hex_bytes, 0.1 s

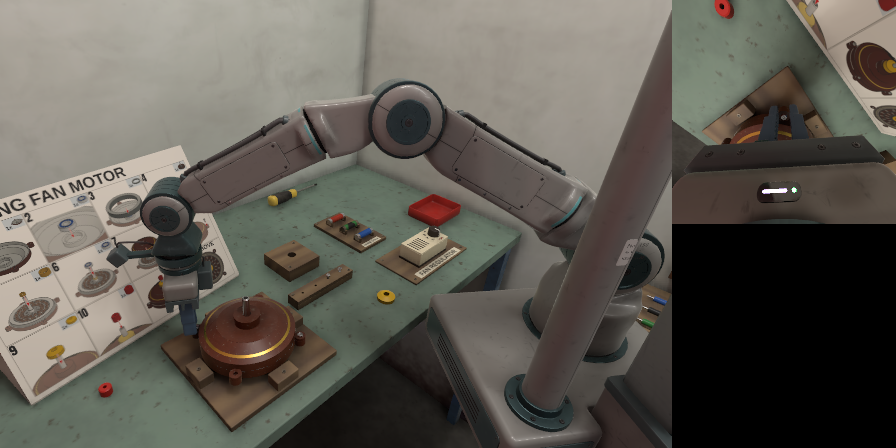R -223 528 546, 1 100 -1, -26 1 97, 15. Camera 590, 3 51 86, 100 -5 0

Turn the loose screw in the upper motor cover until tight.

800800800800800800DC1
